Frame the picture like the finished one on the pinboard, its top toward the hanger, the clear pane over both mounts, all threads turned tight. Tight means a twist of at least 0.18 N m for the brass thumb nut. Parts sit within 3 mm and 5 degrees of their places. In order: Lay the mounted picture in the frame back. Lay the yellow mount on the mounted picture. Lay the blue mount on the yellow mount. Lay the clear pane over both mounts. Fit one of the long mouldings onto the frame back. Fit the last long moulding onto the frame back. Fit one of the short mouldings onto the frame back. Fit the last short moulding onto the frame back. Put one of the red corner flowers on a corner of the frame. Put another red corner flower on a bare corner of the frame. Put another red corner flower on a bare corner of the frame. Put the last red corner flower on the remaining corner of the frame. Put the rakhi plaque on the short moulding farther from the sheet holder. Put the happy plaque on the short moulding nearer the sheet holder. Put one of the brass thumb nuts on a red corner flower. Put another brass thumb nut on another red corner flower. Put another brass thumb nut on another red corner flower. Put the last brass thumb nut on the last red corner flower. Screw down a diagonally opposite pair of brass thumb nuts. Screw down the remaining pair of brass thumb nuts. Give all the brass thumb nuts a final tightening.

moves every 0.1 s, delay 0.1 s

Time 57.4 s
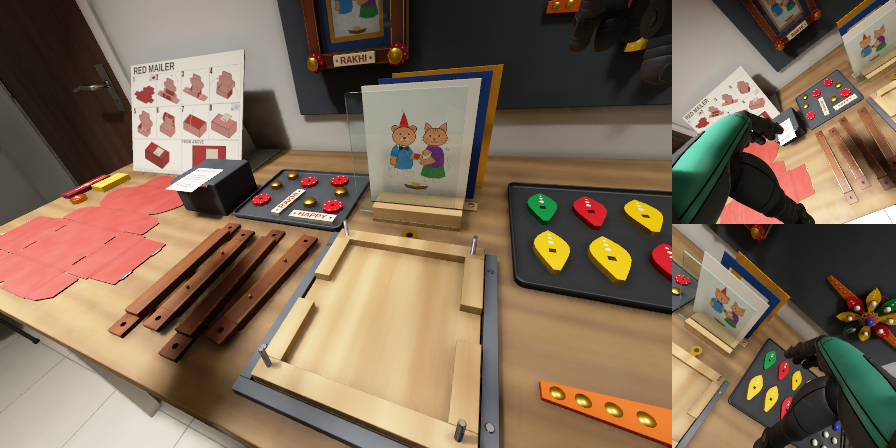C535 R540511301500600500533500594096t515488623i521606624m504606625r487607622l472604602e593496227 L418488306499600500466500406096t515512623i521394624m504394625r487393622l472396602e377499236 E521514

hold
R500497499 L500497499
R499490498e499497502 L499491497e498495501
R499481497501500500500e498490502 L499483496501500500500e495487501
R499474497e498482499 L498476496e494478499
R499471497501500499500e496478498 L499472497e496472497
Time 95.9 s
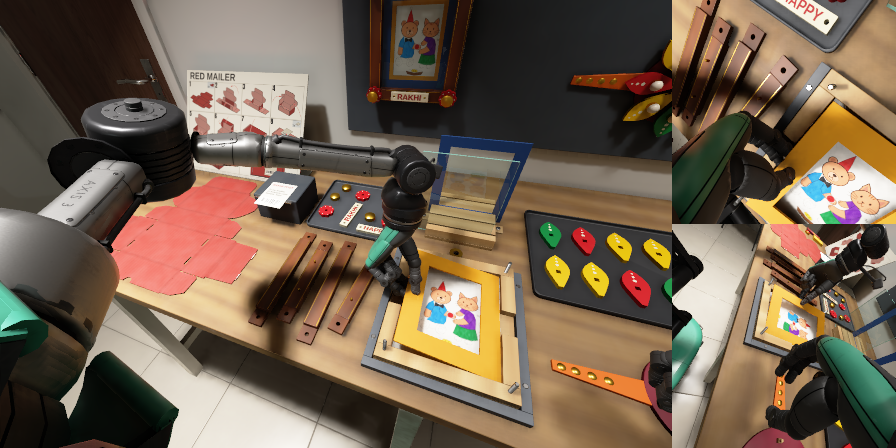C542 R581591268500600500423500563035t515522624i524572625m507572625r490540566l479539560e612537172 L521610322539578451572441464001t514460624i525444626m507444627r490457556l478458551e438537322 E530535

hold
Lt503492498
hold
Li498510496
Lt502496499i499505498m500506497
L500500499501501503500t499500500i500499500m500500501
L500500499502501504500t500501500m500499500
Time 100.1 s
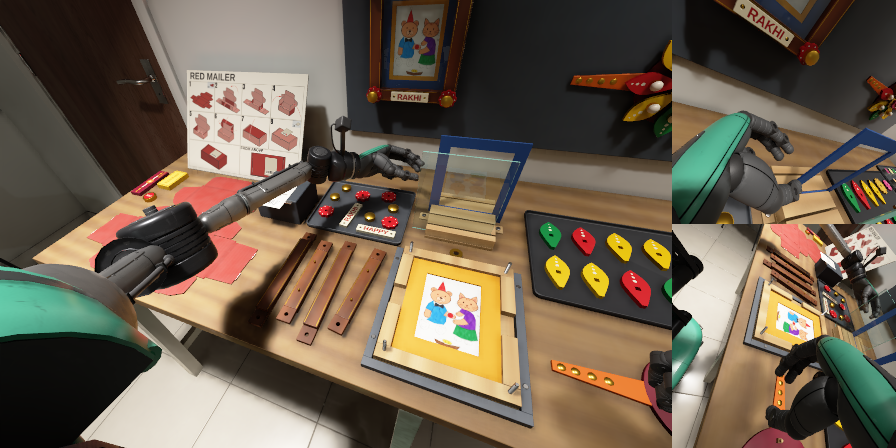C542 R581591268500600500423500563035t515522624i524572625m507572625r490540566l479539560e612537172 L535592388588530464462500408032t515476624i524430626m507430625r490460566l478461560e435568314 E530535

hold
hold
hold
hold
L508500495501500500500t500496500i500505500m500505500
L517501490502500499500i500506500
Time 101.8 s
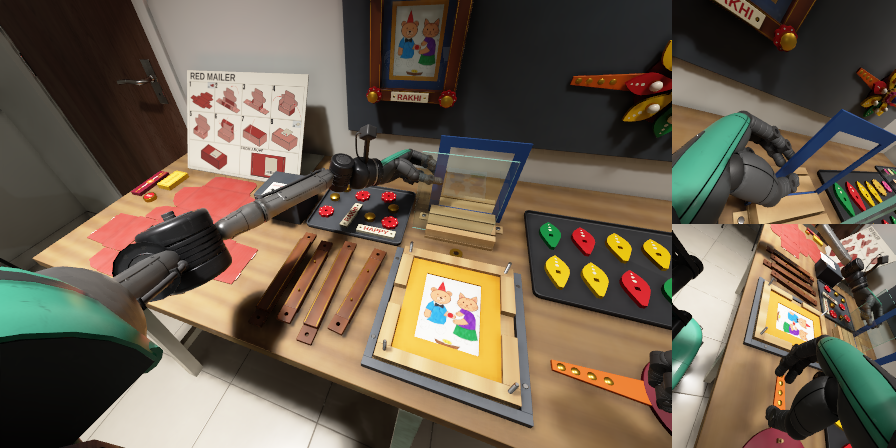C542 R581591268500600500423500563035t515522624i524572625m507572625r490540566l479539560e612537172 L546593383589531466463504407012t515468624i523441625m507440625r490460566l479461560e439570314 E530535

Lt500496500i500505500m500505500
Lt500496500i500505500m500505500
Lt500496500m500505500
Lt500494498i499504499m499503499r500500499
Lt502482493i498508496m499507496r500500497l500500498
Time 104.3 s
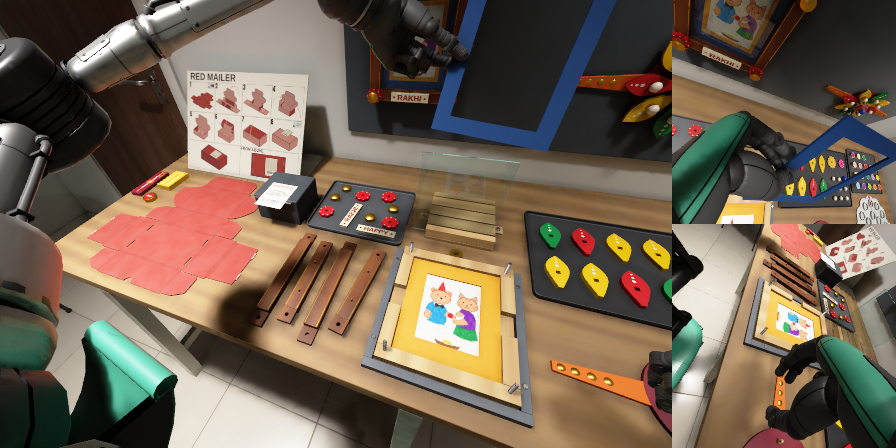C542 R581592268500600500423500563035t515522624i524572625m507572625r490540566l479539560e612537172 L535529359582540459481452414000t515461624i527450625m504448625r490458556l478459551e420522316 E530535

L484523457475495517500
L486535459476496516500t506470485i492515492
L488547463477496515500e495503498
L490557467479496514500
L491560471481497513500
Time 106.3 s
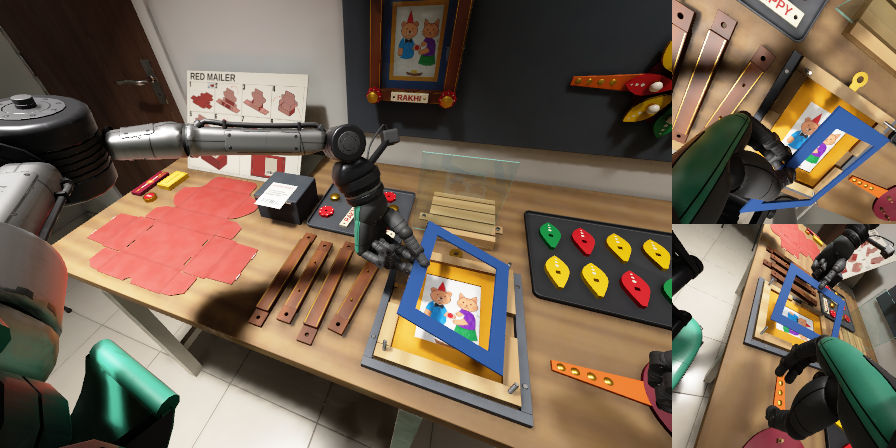C542 R581592268500600500423500563035t515522624i524572625m507572625r490540566l479539560e612537172 L522595322570542443532409472000t514460624i521448626m504449624r490457556l478458551e416534316 E530535

L499521501
L499514500501499499500
L500506499
L501501496
L503500494
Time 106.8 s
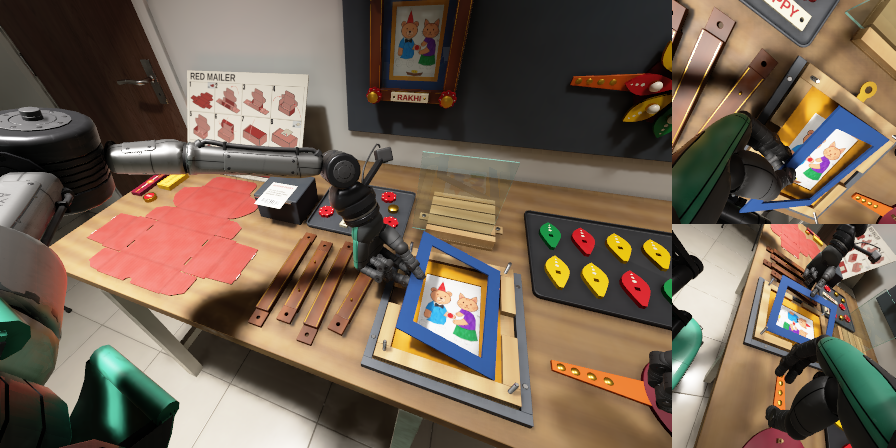C542 R581591268500600500423500563035t515522624i524572625m507572625r490540566l479539560e612537172 L522601322572543446531410470000t514460624i521448626m504449624r490457556l478458551e416536316 E530535

L502502495499499502500
L500504498497498505500
L499505500496497506500
L499505501496497505500
L499503500497498503500t504471486
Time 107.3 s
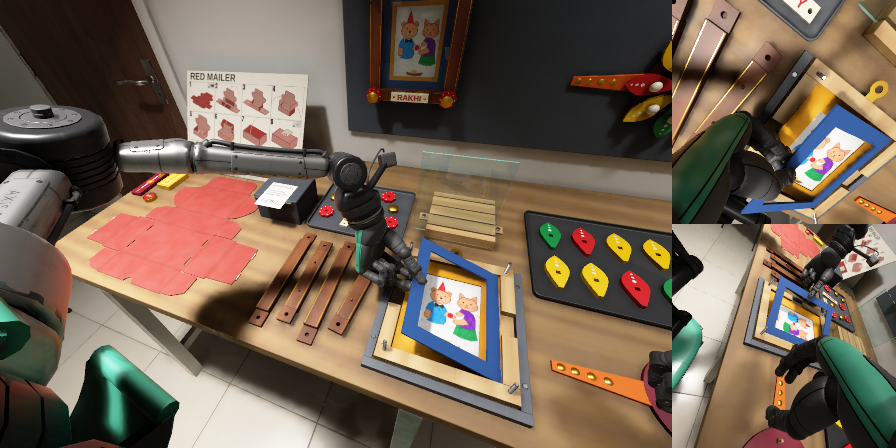C542 R581591268500600500423500563035t515522624i524572625m507572625r490540566l479539560e612537172 L522602320571545446537411474000t514460624i521448626m504449624r490457556l478458551e418536317 E530535

hold
hold
hold
L500502501502501505500t503476489i499514493m501510494
L500504502504501509500t503480492i499512495m501509496e514491505
L500506502505501513500t502483493i499511495m501507496
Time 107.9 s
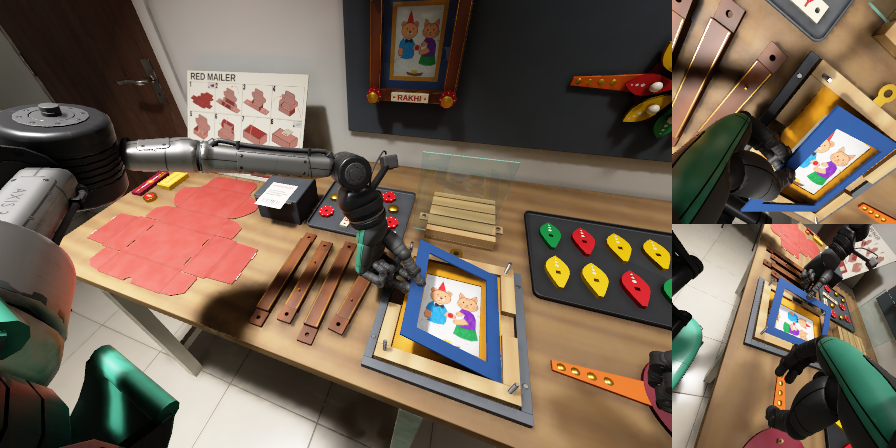C542 R581591268500600500423500563035t515522624i524572625m507572625r490540566l479539560e612537172 L522604321569549446542413475000t514460624i523448625m505448625r490457556l478458551e420536318 E530535

L500507501505501515500t501485495i498511496m500506497
L500508500506501516500t501487496
L500507501507501516500t501488496i498511496
L501508500507500516500t501488496i498510496
L501507499506500516500t501488496
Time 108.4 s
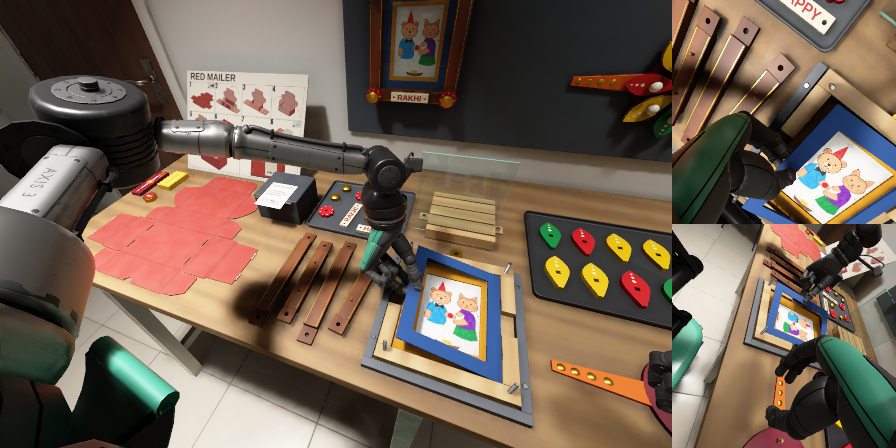C542 R581592268500600500423500563035t515522624i524572625m507572625r490540566l479539560e612537172 L521608322553569451562429466000t514461624i524447626m506447626r490457556l478458551e431531321 E530535

L501507499506500515500m500507496
L502506499505500513500t502489496
L501504499504500508500
L501502499t502490497
hold
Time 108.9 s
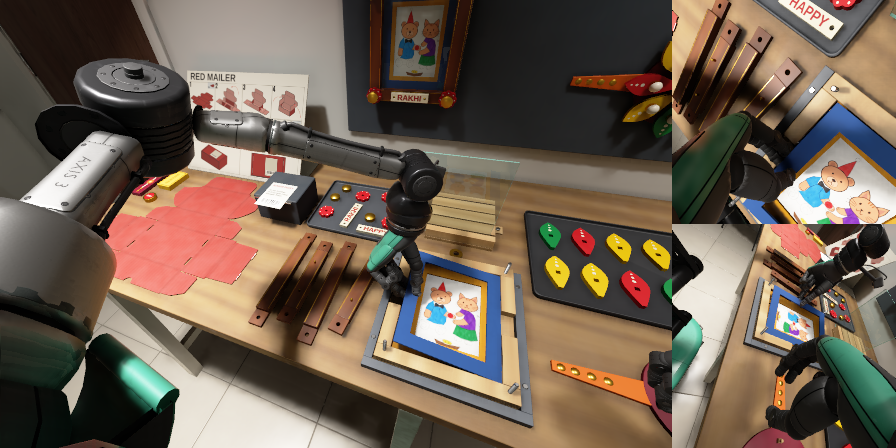C542 R581592268500600500423500563035t515522624i524572625m507572625r490540566l479539560e612537172 L521611322539581457574445462002t514461624i526444627m506445627r490457556l478458551e442529322 E530535

Lt503490497
hold
L501501499501501501500t502495499i498507498m500504498
L501501499501501502500t499500500i500501500m500501500
L501500499502501504500t500501500i500499500m500499500e510496500
L501500499502500504500t500502500i499500499m500499499
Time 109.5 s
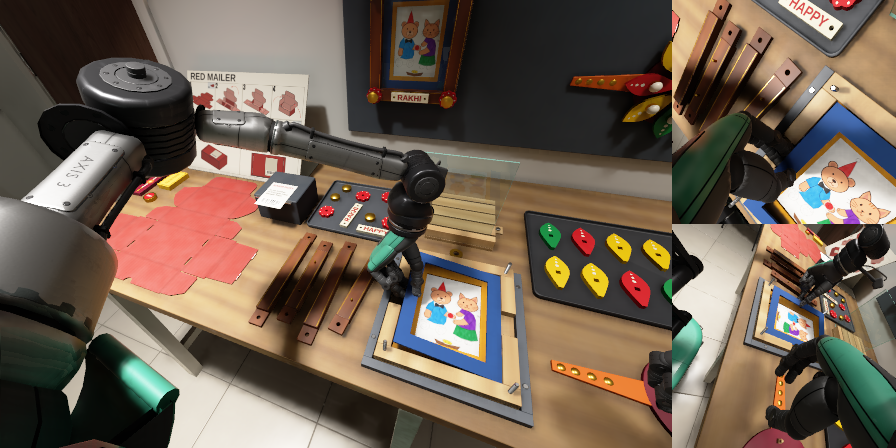C542 R581591268500600500423500563035t515522624i524572625m507572625r490540566l479539560e612537172 L521611322537583458575447462005t514462624i526440628m507443628r490457556l478458551e444528322 E530535

L501499499502500504500t500503500i499499499m500498499
L501499499502500504500t500504500m500498499
L501499500502500504500t501511501i500492499m499491499r500501502l500500502
L501500500502500504500t501518501i498490498m499485498r500502506l500501503
L500500500501500504500t501515501i498490499m500488498r500501505l501502506
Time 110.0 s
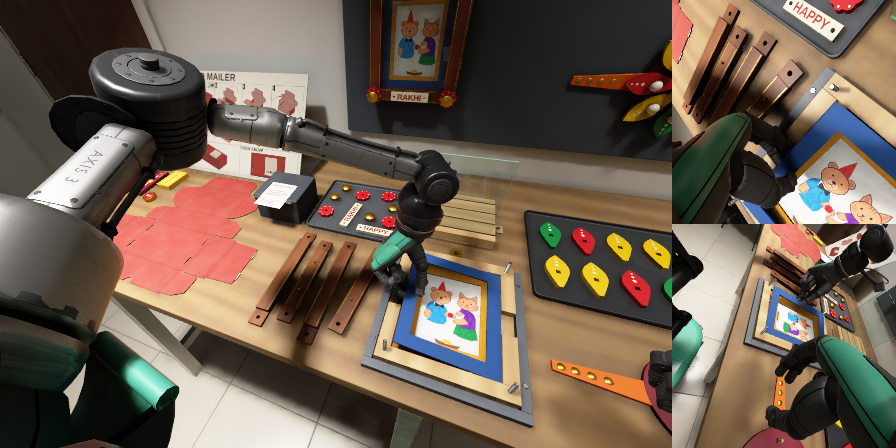C542 R581591268500600500423500563035t515522624i524572625m507572625r490540566l479539560e612537172 L521611322532586460578452460018t514469624i525436626m506436627r490458557l478459552e447527322 E530535

L500499500501500504500t501505500i499496499m500496499
L497496501t501498500m500501500r500500502l500500503
L492491503i500501500m500502500r500500502l500500502
L486481506501501499500t500498500r500500502l500500502
L482469509502502498500m500501500r500500502e475484497
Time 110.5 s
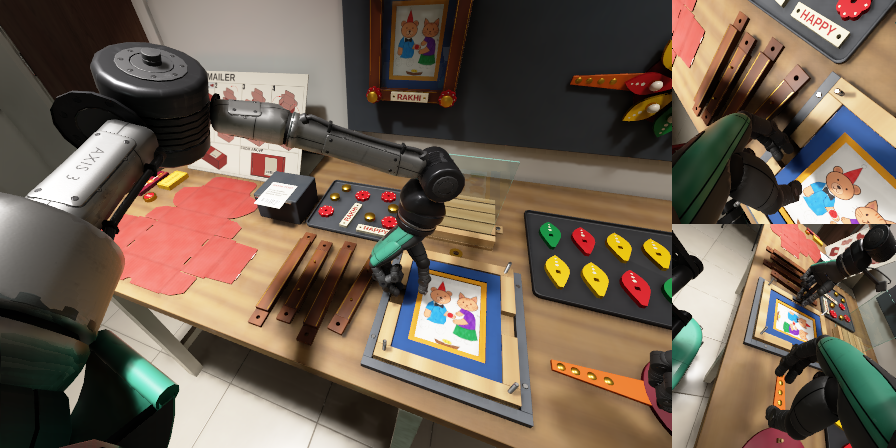C542 R581591268500600500423500563035t515522624i524572625m507572625r490540566l479539560e612537172 L519609322528588461580456460033t515477624i524430625m506429625r490459563l478460558e448526322 E530535

L481465516505505493500e465481494
L485472523510510486500r500501501e454487492
L490481528514514479500r500501501
L493492529516515477500l501501501
L496493530516515477500r500500501
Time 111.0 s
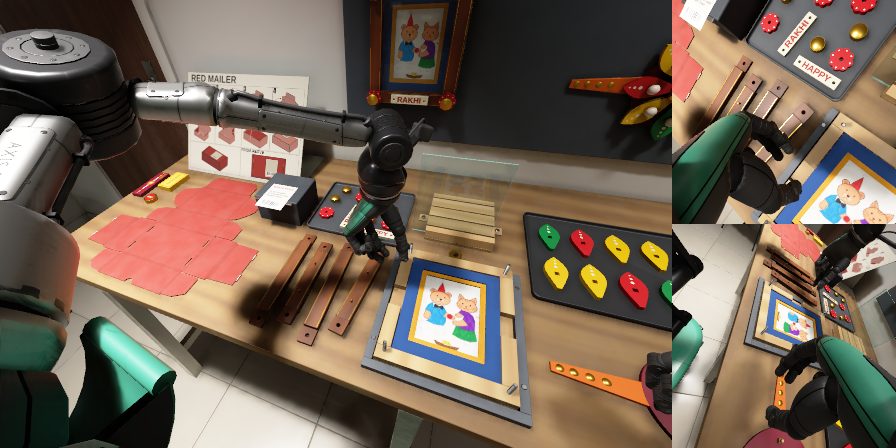C542 R581592268500600500423500563035t515522624i524572625m507572625r490540566l479539560e612537173 L513596335545584470558447438032t515476624i524430625m506430625r490460565l478461559e425522318 E530535

L497495529516515477500r500500501
L497495529517516477500
L496496529517516476500
L496496530516515476500
L497497530516515476500
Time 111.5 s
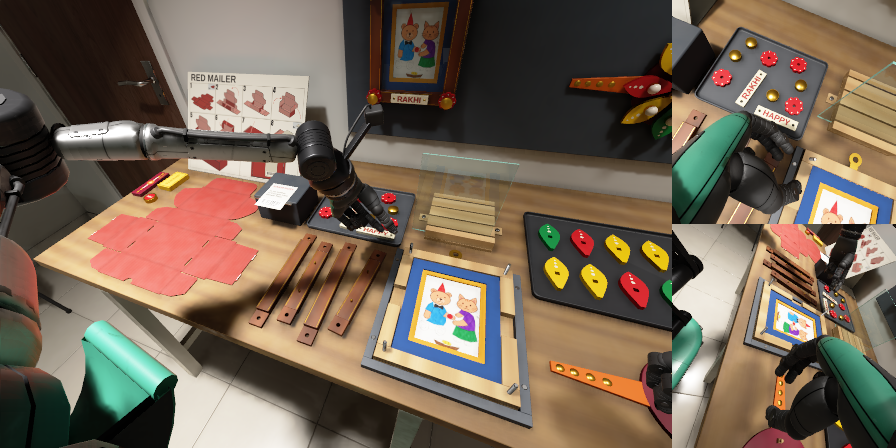C542 R581592268500600500423500563035t515522624i524572625m507572625r490540566l479539560e612537173 L512594348567571476521451415032t515476624i524430625m506430625r490460566l479461560e409529312 E530535

L498497529515514478500
L498498525513512481500
L498498523512511483500
L498498520510510484500
L498498518509508486500
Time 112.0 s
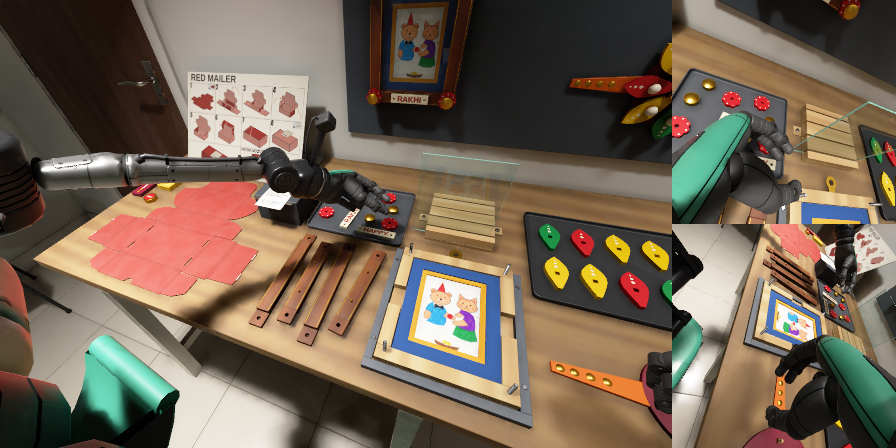C542 R581592268500600500423500563035t515522624i524572625m507572625r490540566l479539560e612537173 L512592360582551473487471405032t515476624i524430625m506430625r490460566l479461560e401535307 E530535

L498499517508506489500
L499500515508506490500
L503499515509508489500
L513501518510510486500
L523504520510509485500
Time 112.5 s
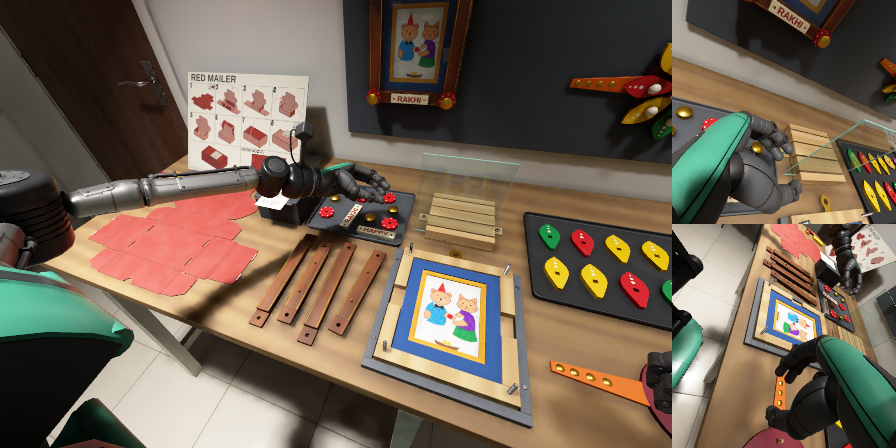C542 R581592268500600500423500563035t515522624i524572625m507572625r490540566l479539560e612537173 L514590369587537466467491406032t515476624i524430625m506430625r490460566l479461560e404551308 E530535

L529508514507505489500e531545506
L528508506e524531504
L518505500501500499500
hold
hold
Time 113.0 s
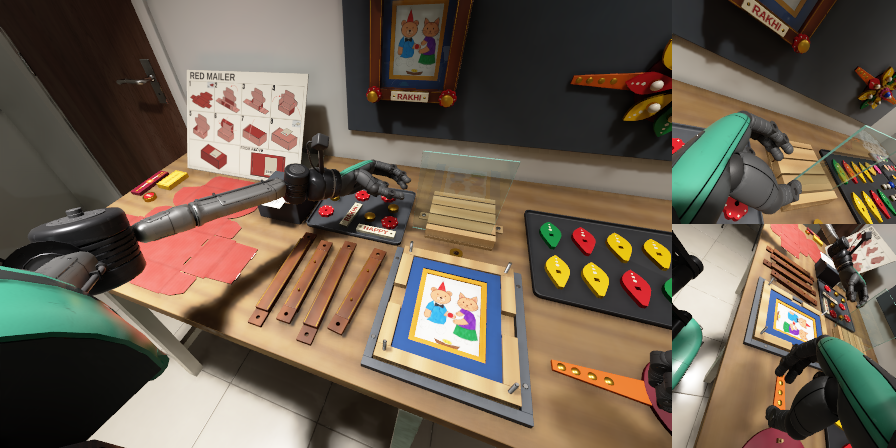C542 R581591268500600500423500563035t515522624i524572625m507572625r490540566l479539560e612537172 L524592373588530464462500407032t515476624i524430625m506430625r490460566l479461560e413564309 E530535

hold
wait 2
L500500500
L500501500
hold
hold
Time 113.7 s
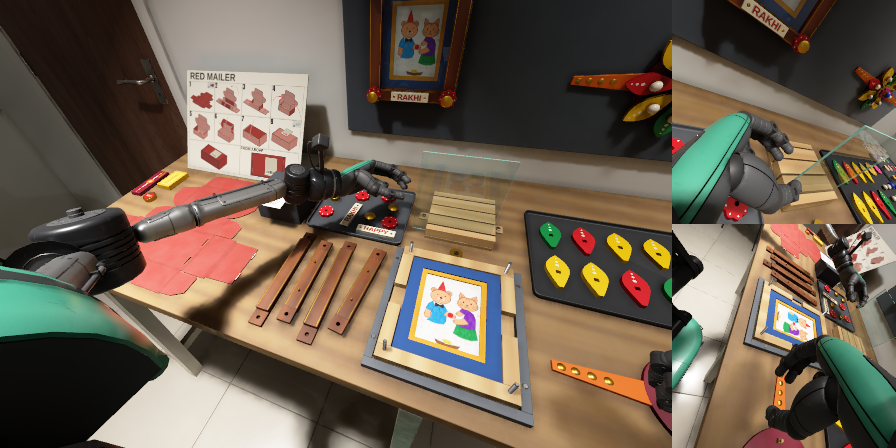C542 R581591268500600500423500563035t515522624i524572625m507572625r490540566l479539560e612537172 L524592373588530464463500407032t515476624i524430625m506430625r490460566l479461560e414564309 E530535

hold
L509500495501500500500t500496500i500504500m500504500
L518500491502500499500t500495500i500505500m500505500e507509499
L524500488503500499500i500505500m500505500e510513499
L522501489t500496500i500505500m500505500e510512499
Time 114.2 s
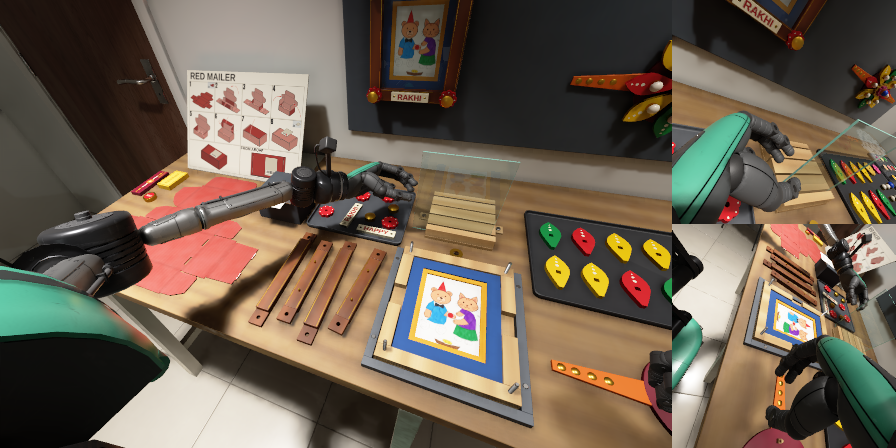C542 R581591268500600500423500563035t515522624i524572625m507572625r490540566l479539560e612537172 L528593371589530465463502407024t515473624i524434625m506434625r490460566l479461560e415565309 E530535

L514500493t500496500
L506499497501500500500t500497499i500502499m500502499r500500499l500500499
Lt500499500i500501500m500501500r500500499
Lt500499500i500502500m500501500
Lt500495499i499503500m500503500r500500499l500499499
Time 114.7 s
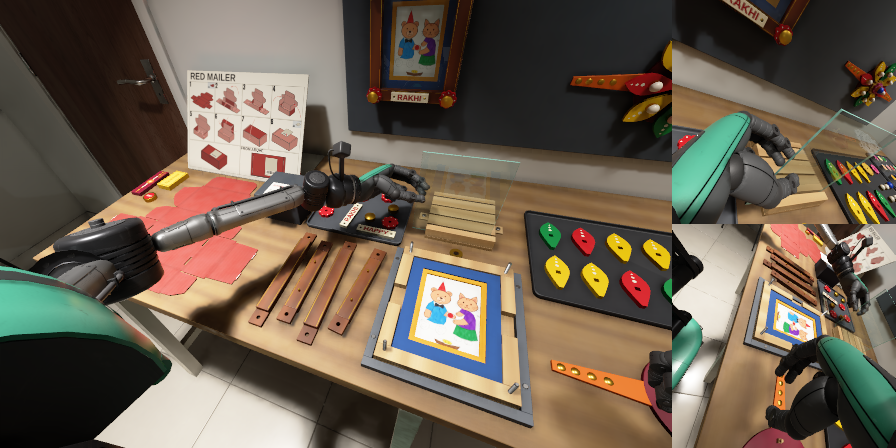C542 R581591268500600500423500563035t515522624i524572625m507572625r490540566l479539560e612537172 L533593368589531466463504407016t515469624i524438625m506438625r490460565l479461559e418568309 E530535

Lt500497500i500504500m500504500r500500501l500500501
Lt500497500i500504500m500504500l500500501
Lt500498501i500504500m500504500
Lt500497500i500505500m500504500
Lt500497500i500505500m500504500
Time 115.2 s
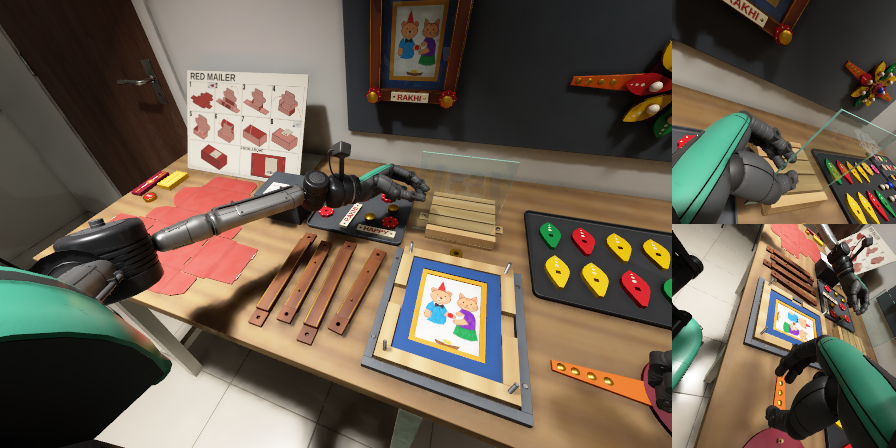C542 R581591268500600500423500563035t515522624i524572625m507572625r490540566l479539560e612537172 L533593368589531466463504407006t515464624i523444625m506444625r490460566l478461560e418568309 E530535

Lt500496500i500505500m500504500
Li500501500m500504500
L500500499t500499499i500502499m500501499
Lt501488495i498508496m500506496r500500498l500500498
Lt502477489i497513494m499511493r500500497l501500497
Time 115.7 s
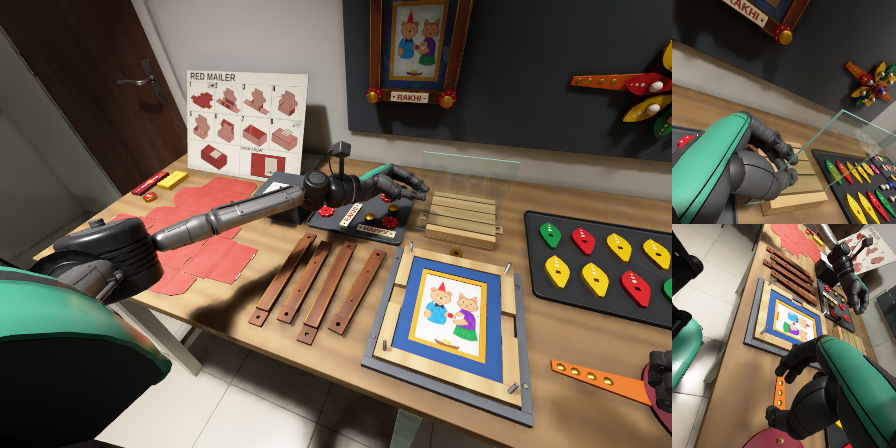C542 R581591268500600500423500563035t515522624i524572625m507572625r490540566l479539560e612537172 L533593368589531466463504407001t516462624i524447626m506446625r490460566l478461560e418568309 E530535

Lt503472486i496516493m499514492
Lt503473487r500500497l501499497
L499493500r500500497
L499481500l501500498
L499465498499500500500t503472486r500500497l500500498
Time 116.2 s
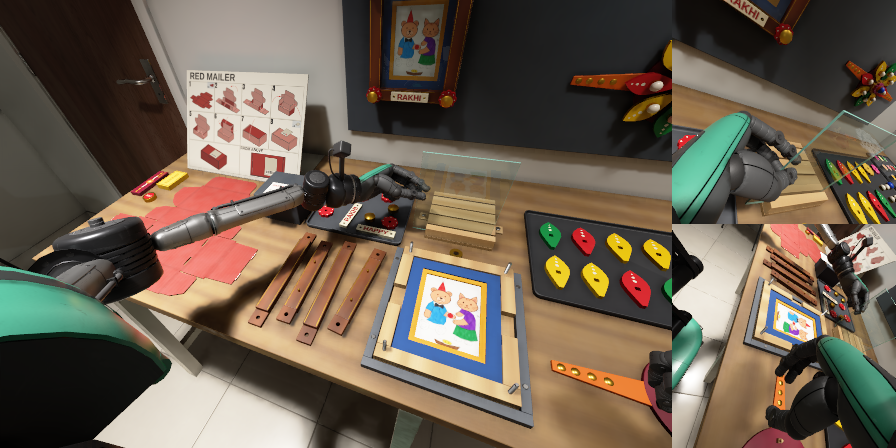C542 R581591268500600500423500563035t515522624i524572625m507572625r490540566l479539560e612537172 L533592368589531466463503407000t516461624i528449625m502448624r490460561l479460555e417568309 E530535

L496450498498500500500
L496452491494499504500i492514493r500499497l500500498
L496465483488498508500
L496477477482496512500i492515492r500499498l500499498e485449502
L494485473478495514500e489459499
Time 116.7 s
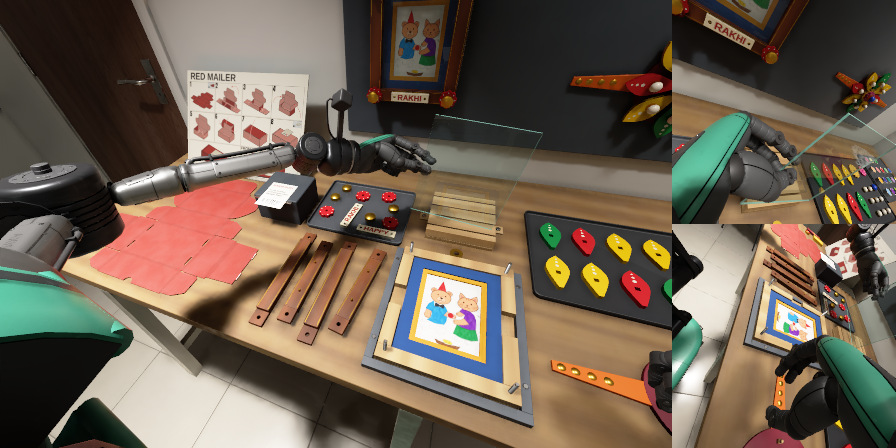C542 R581591268500600500423500563035t515522624i524572625m507572625r490540566l479539560e612537172 L532574363587534464465490407000t515461624i527450625m502449624r490459558l479460553e412550313 E530535

L493488472477495515500e493469498
L493490472477495515500i499517492r499499499l500499499
L494490472477494515500m503508496
L494493472477494515500
L495496471477495515500t501471486i495517492m501508496r500498499
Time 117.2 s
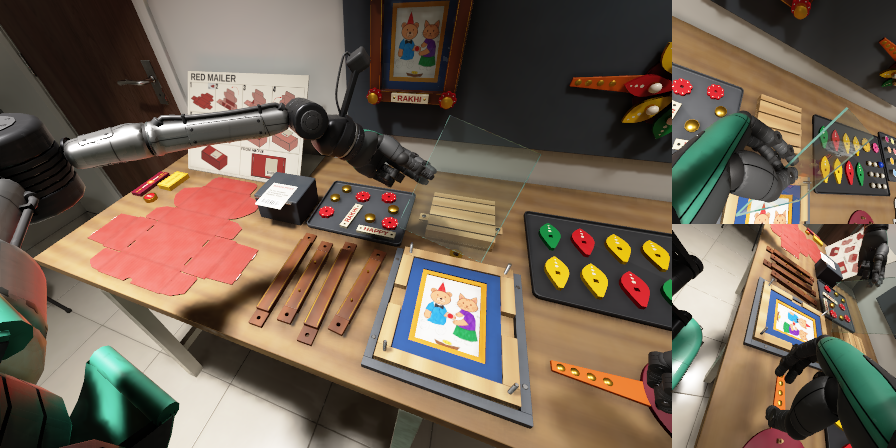C542 R581592268500600500423500563035t515522624i524572625m507572625r490540566l479539560e612537173 L528570350581541458483449416000t517461624i525448625m506450624r490458556l478459551e408535312 E530535

L495500471477496515500t500471486m498507496
L495503470476496515500
L495507471476495515500t501472486m500508496e510491505
L495511471476495515500
L495514471477495515500
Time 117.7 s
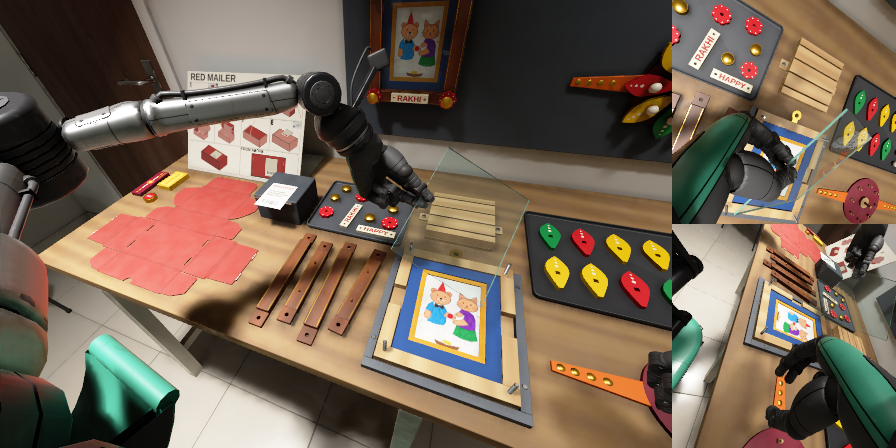C542 R581592268500600500423500563035t515522624i524572625m507572625r490540566l479539560e612537172 L525572335575543449507419442000t516460623i521447625m506449624r490457556l478459551e411531313 E530535

L495517471477496515500
L495520472478496514500
L495523477481496512500
L497526486488498507500
L499524494
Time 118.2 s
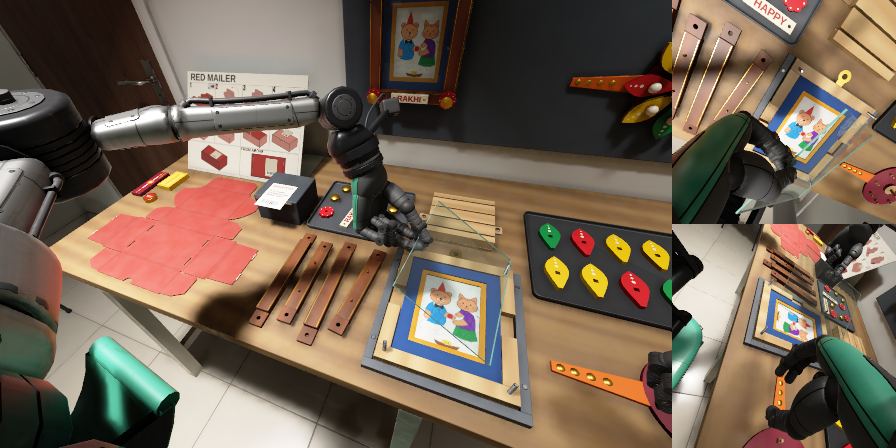C542 R581592268500600500423500563035t515522624i524572625m507572625r490540566l479539560e612537173 L522582322569541440532409474000t516460623i521447625m507449624r490457556l478459551e416531316 E530535

L500516498
L500505500500500500500
Lt500473486i498517492m499508496
hold
hold
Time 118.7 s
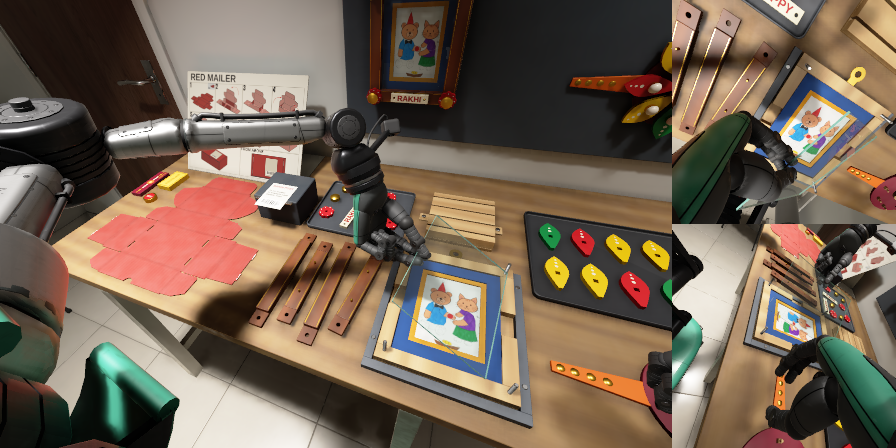C542 R581592268500600500423500563035t515522624i524572625m507572625r490540566l479539560e612537173 L522587321568540439533408476000t516461623i525449625m507448624r490457556l478459551e417534317 E530535

Lt501471486i494511495m498511495
L499502500500499499500
L498510500498496496500
L497518500497493494500t503471486i496513494m500511494
L496524500496491492500
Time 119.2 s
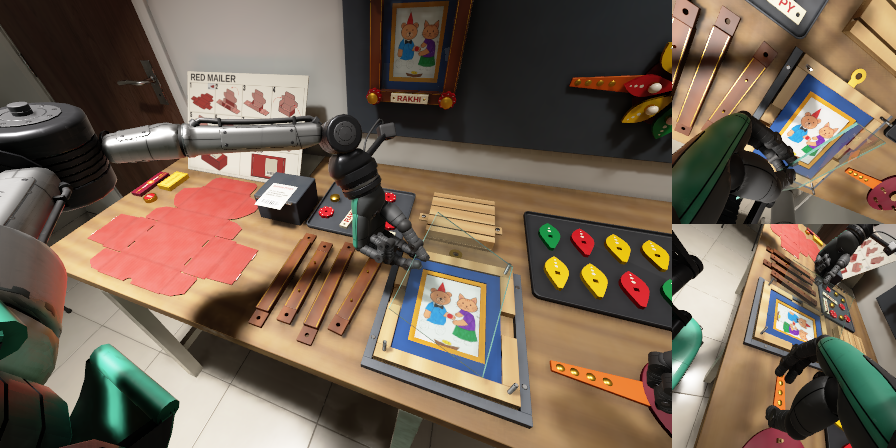C542 R581592268500600500423500563035t515522624i524572625m507572625r490540566l479539560e612537173 L522590322572537441531407479000t514461623i524449625m505448625r490457556l478459551e416534316 E530535

L496525500497491493500e488509494
L497524500498494495500
L499518500499497497500
L500511500
L501505498
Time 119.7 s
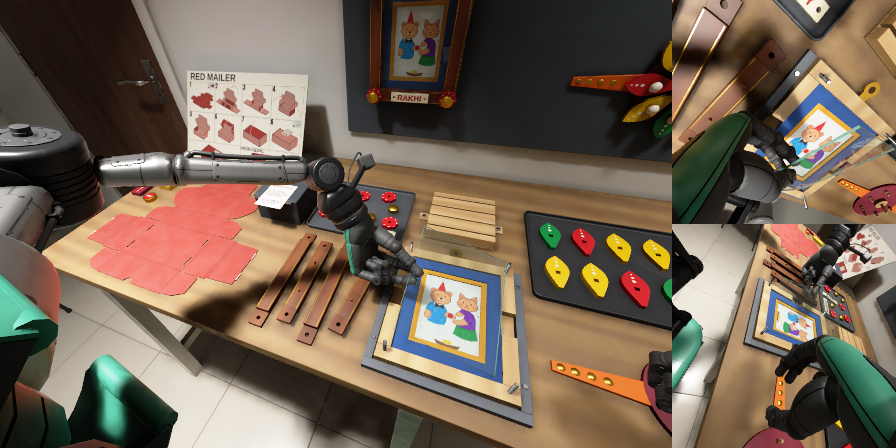C542 R581592268500600500423500563035t515522624i524572625m507572625r490540566l479539560e612537172 L521600322580528447524404485000t514461624i526451625m506448625r490457556l478459551e412539314 E530535

L502501495
L503500493500499501500t504471486i493513494
L502501496499498503500
L500502499498498504500
L499503501497498505500
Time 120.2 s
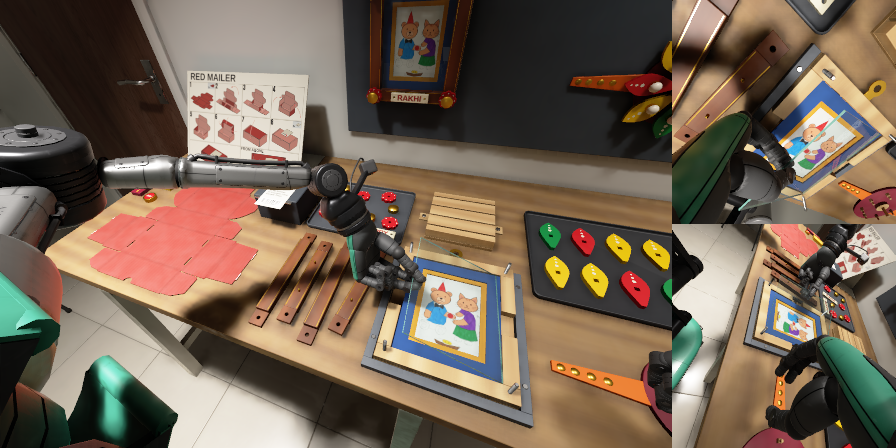C542 R581592268500600500423500563035t515522624i524572625m507572625r490540566l479539560e612537172 L522601320580530448527405487000t514460623i517448625m506449624r490457556l478459551e412539314 E530535

L498503500497498505500
hold
L500500500499500501500
hold
Lt503472486i503516492m500509495
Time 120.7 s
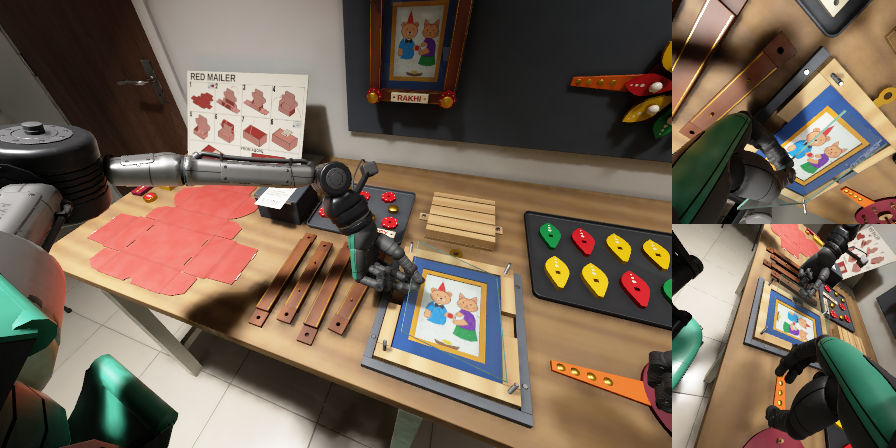C542 R581592268500600500423500563035t515522624i524572625m507572625r490540566l479539560e612537172 L521602320580532449532406490000t514460623i517448625m505448624r490457556l478459551e414539315 E530535

hold
L500495500501501500500
L501487501504502501500
L501481503506503501500
L502479503507503500500
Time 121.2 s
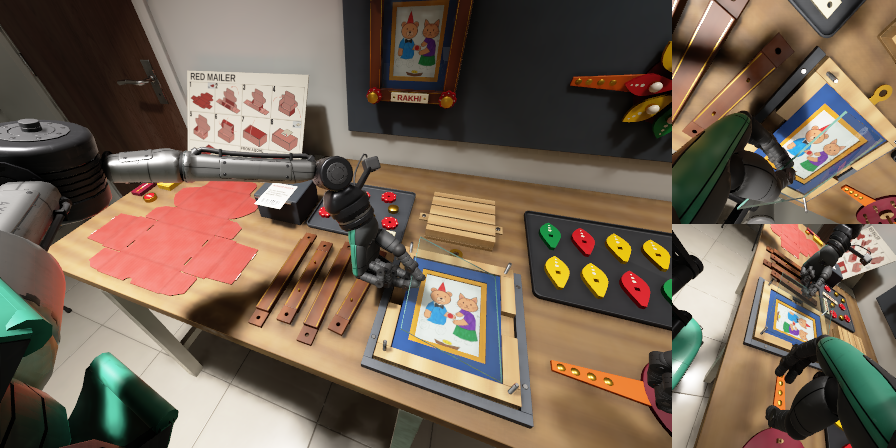C542 R581592268500600500423500563035t515522624i524572625m507572625r490540566l479539560e612537172 L522600321579535449532406486000t514460623i517448625m506448624r490457556l478459551e414538315 E530535

L502480503507503500500
L502480503507503500500
L501486502505503500500t502472486i502517492
hold
Lt501472486i501516492m499510495
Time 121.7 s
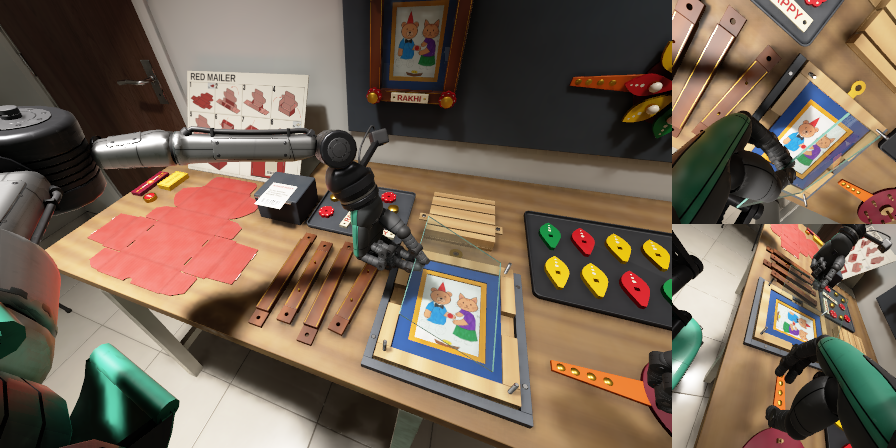C542 R581592268500600500423500563035t515522624i524572625m507572625r490540566l479539560e612537172 L522591322576540449532409475000t515460623i521448625m507448624r490457556l478459551e414535315 E530535

Li498512495
hold
L499501500498500500500i500515493
L499506500494500498500i498513494m497512494
L498511500490500497500t501472486i496509496
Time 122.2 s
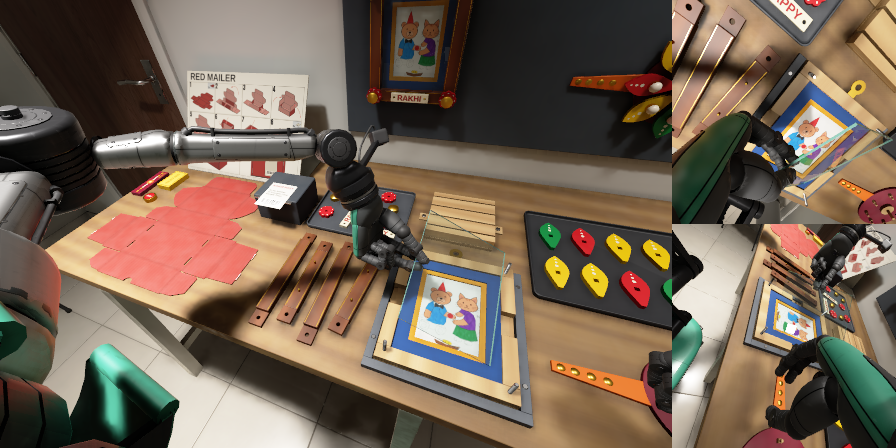C542 R581592268500600500423500563035t515522624i524572625m507572625r490540566l479539560e612537172 L522592322576539448532408476000t514461623i527451624m508447625r490457556l478459551e414535315 E530535

L497515500488501496500t503472486i495505498e502509501
L497516500488501496500t505472486i496508496m502511494e504508502
L498517500491500498500i496512494m503510495
L499516500495500499500
L500510500
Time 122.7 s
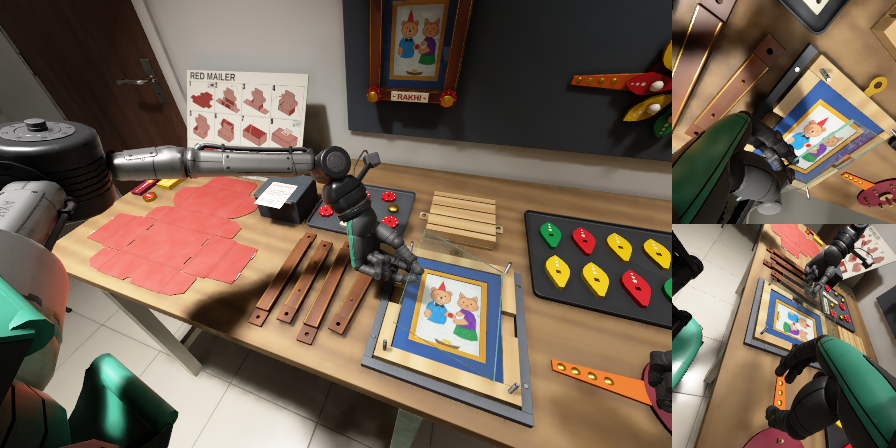C542 R581591268500600500423500563035t515522624i524572625m507572625r490540566l479539560e612537172 L521599322577526442527404493000t513460623i525448625m505447625r490457556l478459551e415539316 E530535

L501505498
L502500496
L502500494500500501500
L501501495499499502500t505472486m499512494
L500502498497498504500
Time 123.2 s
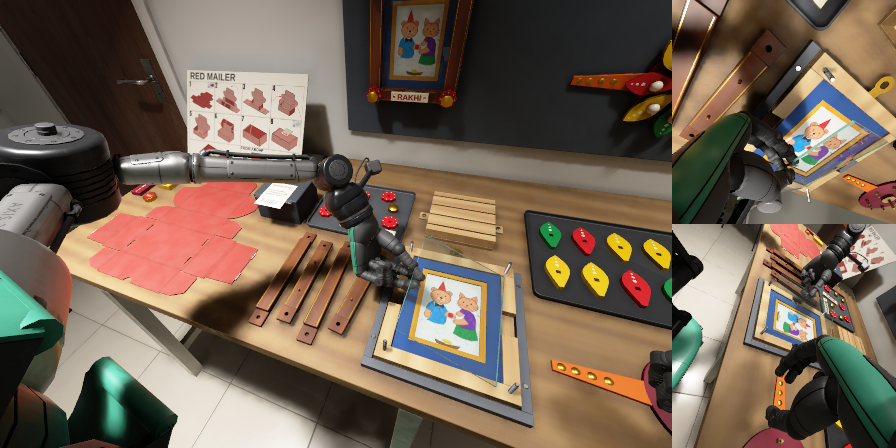C542 R581591268500600500423500563035t515522624i524572625m507572625r490540566l479539560e612537172 L522601320577526441527404494000t513460623i525448625m506447625r490457556l478459551e416540316 E530535

L499502500496498505500
L499502501497498505500
hold
hold
hold
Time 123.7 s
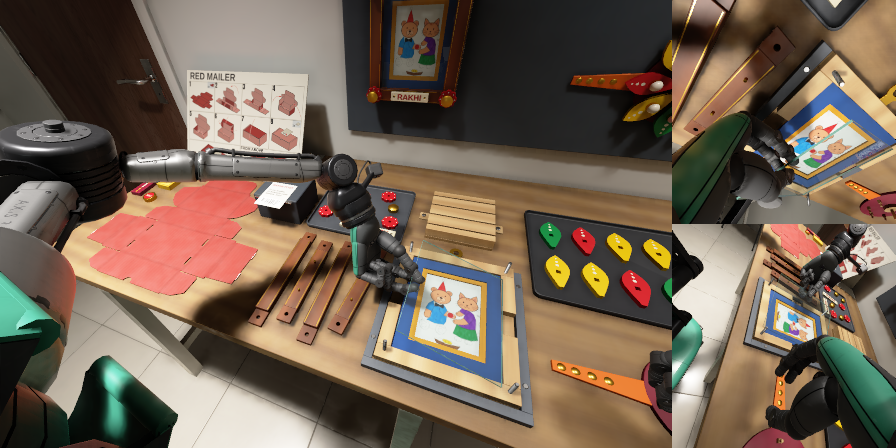C542 R581591268500600500423500563035t515522624i524572625m507572625r490540566l479539560e612537172 L522602320577528442534406499000t513460623i525449625m503447625r490457556l478459551e417540317 E530535

L500493501502500501500
L500486502504499501500t507472486i495513494
L501480502505499501500
L501480502505500501500
L501480503506500501500i497515493m502510494
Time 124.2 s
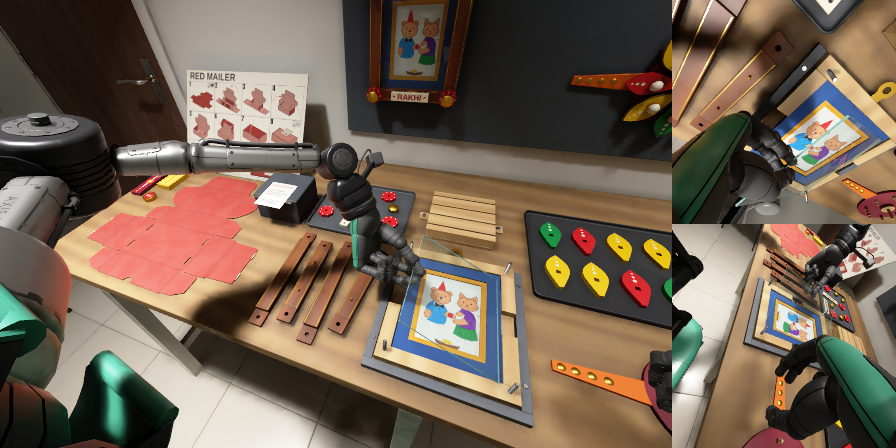C542 R581591268500600500423500563035t515522624i524572625m507572625r490540566l479539560e612537172 L522597321577532445535407494000t513460623i522447625m503448624r490457556l478459551e416537316 E530535

L501482502506500500500
L501488501
L500495500501500500500
hold
Lt504472486i499517492m499509495
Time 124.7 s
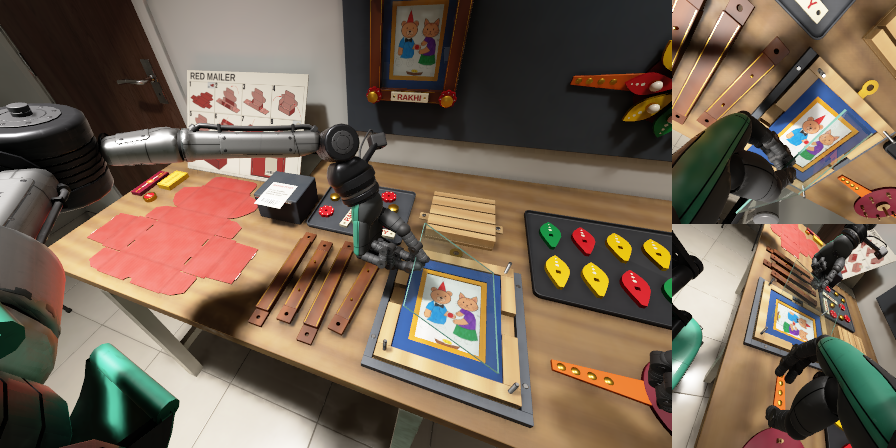C542 R581591268500600500423500563035t515522624i524572625m507572625r490540566l479539560e612537172 L522591322577537447536408488000t515460623i520447625m506448624r490457556l478459551e415535316 E530535

hold
L499502500501500497500i498516493
L499507500504501493500i494511496m499512495
L498512499506501489500
L497514499507501487500
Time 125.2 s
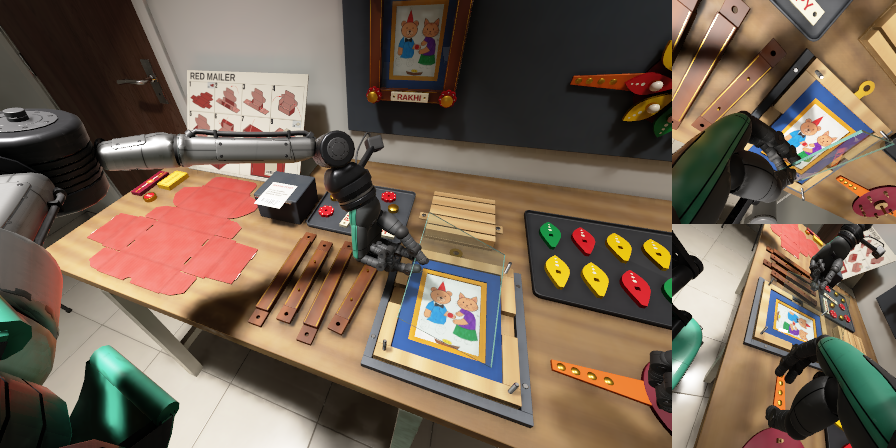C542 R581591268500600500423500563035t515522624i524572625m507572625r490540566l479539560e612537172 L522594322579533448528406483000t515460623i524448626m506447625r490457556l478459551e413536315 E530535

L497515500506501488500t505472486i496514493m499512494
L498516500504501492500
L499514499502500496500
L500509499501500499500i493511495
L501503498
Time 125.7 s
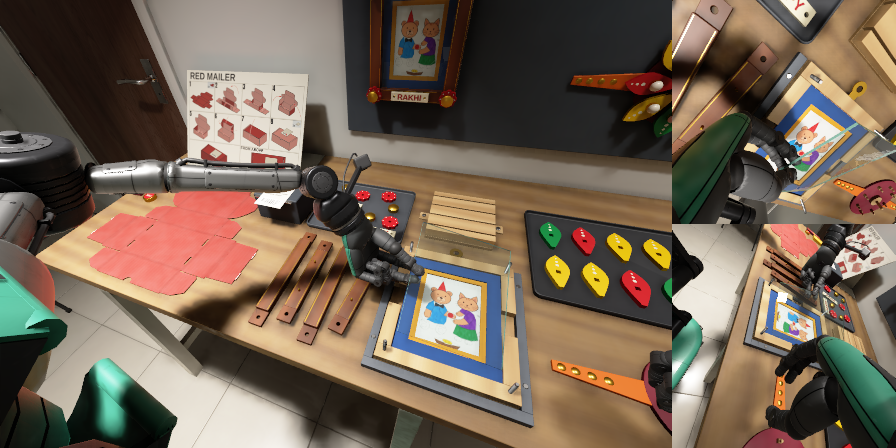C542 R581591268500600500423500563035t515522624i524572625m507572625r490540566l479539560e612537172 L521600322582526449517404477000t516461623i528450625m508447625r490457556l478459551e409540312 E530535

L503500495e501496501
L502500494499499501500i495514493
L501501496498498503500
L499503499497498504500
L499502500497498505500
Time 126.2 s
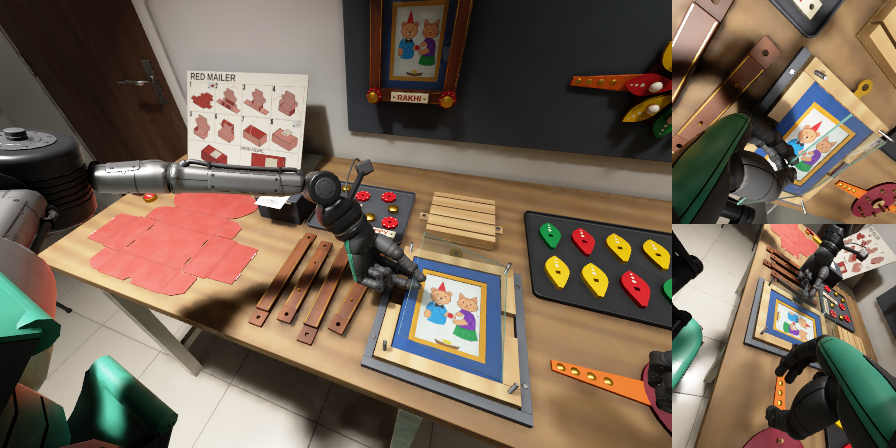C542 R581592268500600500423500563035t515522624i524572625m507572625r490540566l479539560e612537172 L522602320582528450520404479000t516460623i525448625m507448625r490457556l478459551e410539313 E530535

L499502500498499504500
L500501500499499502500
hold
hold
L500499500
L500499500500500501500t505474488i495513494m498509495
